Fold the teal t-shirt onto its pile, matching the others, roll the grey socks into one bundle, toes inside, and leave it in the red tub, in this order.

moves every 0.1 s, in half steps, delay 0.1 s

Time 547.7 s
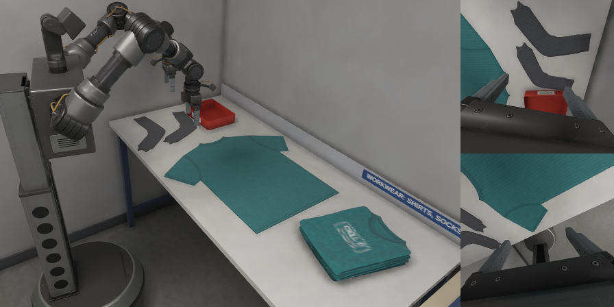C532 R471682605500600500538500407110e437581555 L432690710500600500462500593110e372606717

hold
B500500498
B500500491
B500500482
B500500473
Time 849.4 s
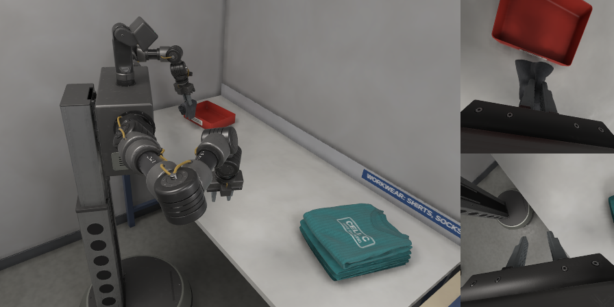C532 R505695491493594533598500519039e482630412 L456720724524596514578490438012e380650712

L507492522502502501500
L511490532503504502500
L515490542505504503500
L517490546505504506500
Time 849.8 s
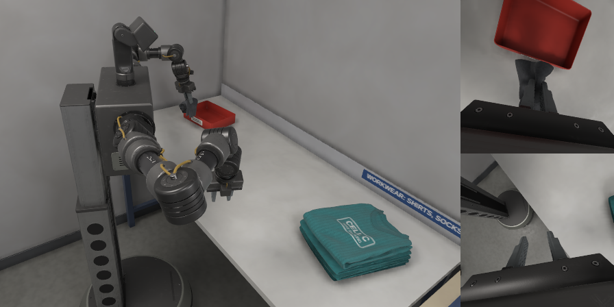C532 R505695491493594533598500519039e482630412 L457719728523596515577491437012e382649712

L517492549505504506500
L520494548505504506500
L521496547507504505500
L524496546507504505500
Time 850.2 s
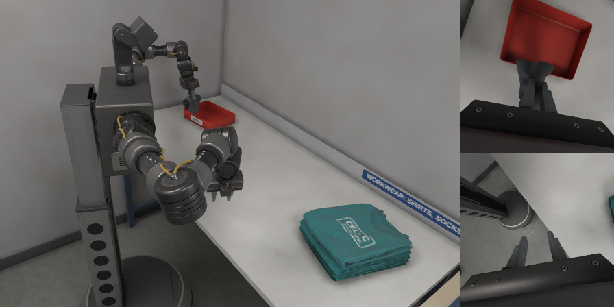C532 R505695491493594533598500519039e482630412 L461718738519597517576497435012e389647714

L526500547507504507500
L530504551507506507500
L533508555507506507500
L534510556507504507500
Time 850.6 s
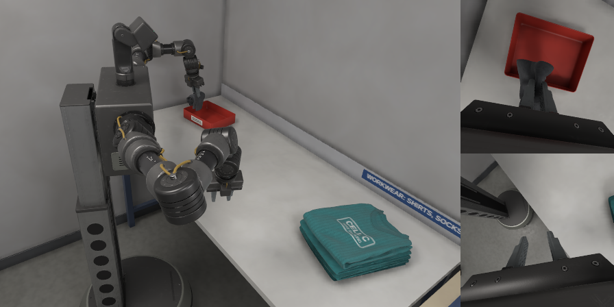C532 R505695491493594534598500519039e482630412 L466718748515597521574503432012e399645715

L534514553510504507500
L532516549510504507500
L526520540510504507500
L518520530509502509500
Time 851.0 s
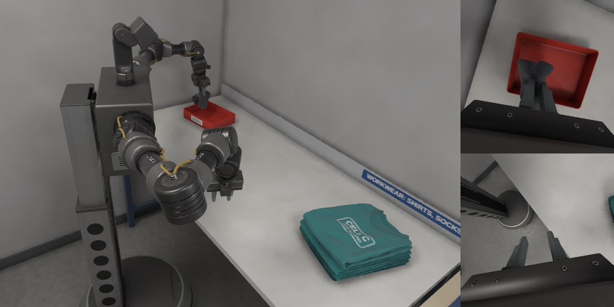C532 R505695491493594533598500519039e482630412 L473721760511596525571510431012e413644716

L509526519510502510500
L503530510509502509500e528504495
L499540504509502509500e522506496
L499548502509500509500
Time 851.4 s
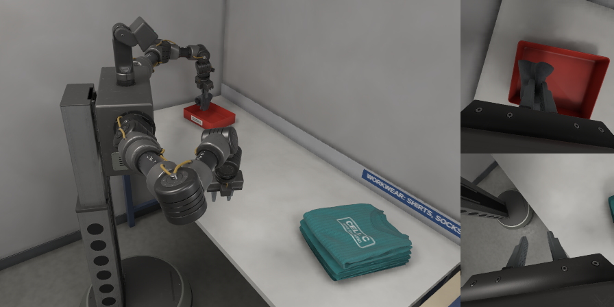C532 R505695491493594533598500519039e482630412 L476726764505595531570519431012e421645715

L498556499509500509500
L500556497507500507500
L509546491507502505500
L518536481505500503500
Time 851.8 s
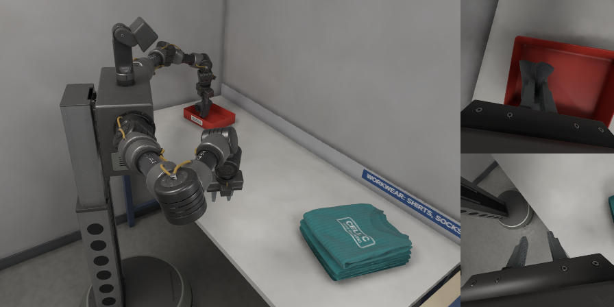C532 R505695491493594533598500519039e482630412 L476737764500593536568527432012e426649714

L528522471
L534514465
L534514465498502499500
L528514471497502498500
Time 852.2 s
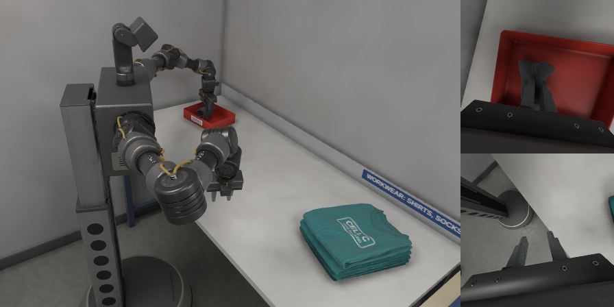C532 R505695491493594533598500519039e482630412 L481743759498592538568529433012e432651712

L518512481495500497500
L512508489
hold
L501500498
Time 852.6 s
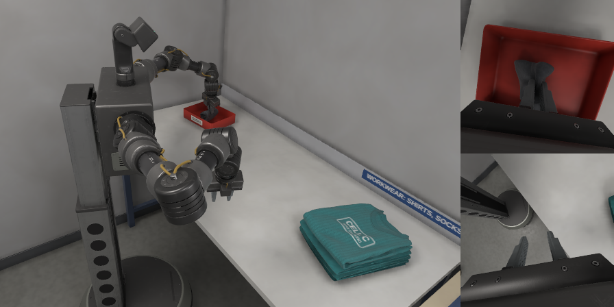C532 R505695491493594533598500519039e482630412 L485745754500593536569526432012e434652712

hold
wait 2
L501500498
L505502496498500499500
L510506490497500498500
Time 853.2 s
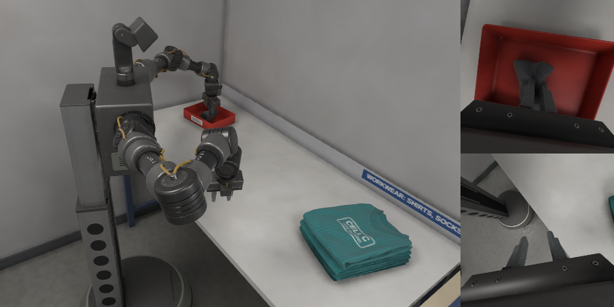C532 R505695491493594533598500519039e482630412 L486745754500593536569526432012e435653712

L512510486498502496500
L515514486496502495500
L515516486496500495500
L512520486495500497500
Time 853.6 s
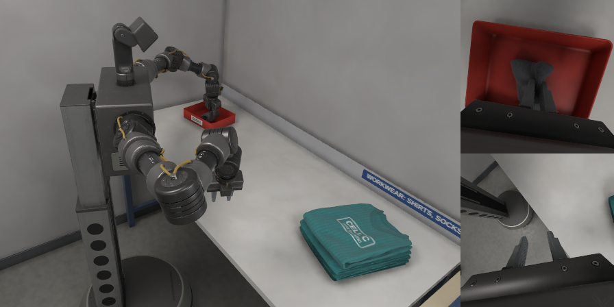C532 R505695491493594533598500519039e482630412 L488747752503594534569523431012e435654711

L512522486495502497500
L511520491
L507520493498500496500
L503516495
